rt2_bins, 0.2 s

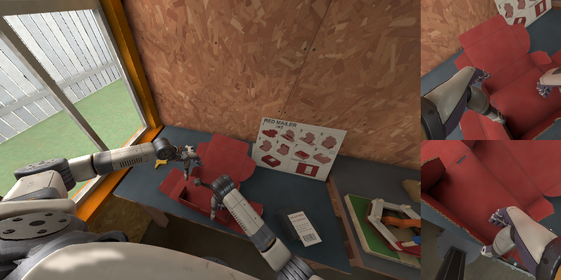R 341 66 38, -57 4 -82, 82 -3 -58, 64, tips 15 7 124, 21 86 125, 4 87 125, -12 87 121, -28 89 109. L 471 209 130, -24 -27 -93, -94 31 15, 96, tips 15 12 123, 21 -105 125, 4 -106 125, -13 -107 122, -28 -102 104. Camera 125 22 749, 67 20 -72, 28 -96 0

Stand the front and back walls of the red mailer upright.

0 128 128 128 128 128 128 95 128 128 128 128 128 128 128 128 128 128 128 128 128 128 128 137 136 122 124 136 142 0 128 128 128 128 128 128 128 128 128 128 128 128 128 128 128
